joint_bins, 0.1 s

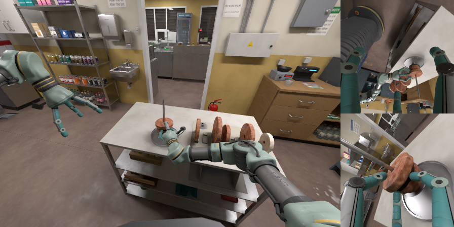R joints 68 17 -102 86 0 -72 -59, 695 -4 130, 96 20 -18, -16 -13 -98, 53, tips 0 -33 146, 31 21 145, -29 15 146. L joints 109 53 -98 70 -99 115 22, 545 351 332, -1 -38 -93, 76 59 -25, 142, tips 0 82 147, 71 -41 147, -71 -41 147. Torso joints 437. Base. Camera 115 -2 649, 82 -4 -57, -5 -100 0

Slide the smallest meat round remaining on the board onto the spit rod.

126 130 129 135 129 122 128 109 128 128 128 128 126 128 128 128 128 128 128 128 128 128 128 128 255 128 128 128 128 128 128 128 128 128 128 128 128 128
